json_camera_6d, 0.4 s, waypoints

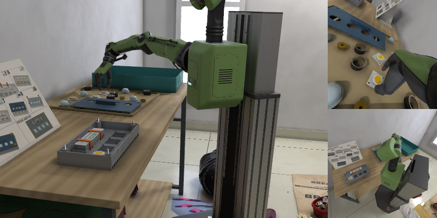R -323 -117 1857, 0 96 26, -54 22 -81, 31, tips 15 15 124, 15 79 125, 6 43 74, -10 41 66. Base. Camera 461, 2 -96 -28
{"arm": {"position": [-0.323, -0.117, 1.857], "rotation": [0.843, 0.142, -0.518, -0.537, 0.222, -0.814], "gripper": 0.031, "thumb": [0.015, 0.015, 0.124], "index": [0.015, 0.079, 0.125], "middle": [0.006, 0.043, 0.074], "ring": [-0.010, 0.041, 0.066]}, "base": [0.000, 0.000, 0.000]}

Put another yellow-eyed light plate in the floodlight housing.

{"arm": {"position": [-0.324, -0.096, 1.864], "rotation": [0.840, 0.164, -0.517, -0.542, 0.232, -0.808], "gripper": 0.031, "thumb": [0.015, 0.014, 0.124], "index": [0.015, 0.079, 0.125], "middle": [0.006, 0.044, 0.074], "ring": [-0.010, 0.041, 0.066]}, "base": [0.000, 0.000, -0.001]}
